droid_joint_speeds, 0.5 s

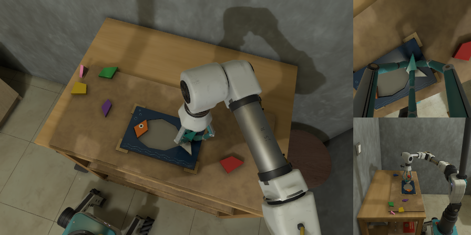R joints 105 58 -83 104 -86 100 7, 532 -238 49, 0 0 -100, -77 -64 0, 18, tips 0 -16 199, 14 8 199, -12 7 199. Torso joints 199. Base. Camera 292 -288 734, 37 15 -92, 44 -90 3

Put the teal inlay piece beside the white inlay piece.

[-0.01, 0.00, 0.00, 0.00, -0.01, -0.01, 0.00, 0.98, 0.000, 0.000, 0.000, 0.000, 0.000, 0.000, 0.000, 0.000, 0.000, 0.000, 0.000, 0.000, 0.000]
